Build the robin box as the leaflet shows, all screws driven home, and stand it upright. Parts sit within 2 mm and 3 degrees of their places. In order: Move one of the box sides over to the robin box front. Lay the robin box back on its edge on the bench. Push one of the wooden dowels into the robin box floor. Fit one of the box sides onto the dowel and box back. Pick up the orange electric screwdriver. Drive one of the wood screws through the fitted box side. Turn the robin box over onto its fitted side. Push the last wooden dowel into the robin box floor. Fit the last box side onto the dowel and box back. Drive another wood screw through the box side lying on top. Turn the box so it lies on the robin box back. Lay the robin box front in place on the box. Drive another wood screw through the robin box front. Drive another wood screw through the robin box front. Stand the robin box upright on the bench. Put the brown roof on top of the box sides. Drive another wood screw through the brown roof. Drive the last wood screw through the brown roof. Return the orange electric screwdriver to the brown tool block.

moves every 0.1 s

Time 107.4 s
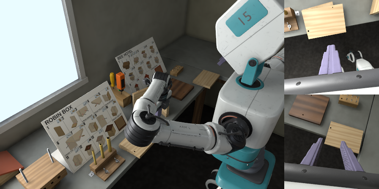C538 R633694586456586525549500587051e700616508 L513692447497599516567490574000e493618365

B500500444
B500500453
R499500500 B500500464
B500500477
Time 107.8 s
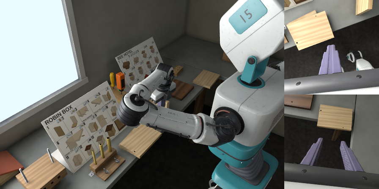C538 R658694581460586531561500579051e713616494 L519692462500599516577490563000e487618383

R498500500 B500500490
L499500499
hold
hold
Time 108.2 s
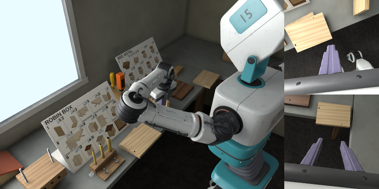C538 R661694580461586532563500578051e714615492 L519692463500599516578490562000e486618385

R500500501
hold
R500500500
hold
hold
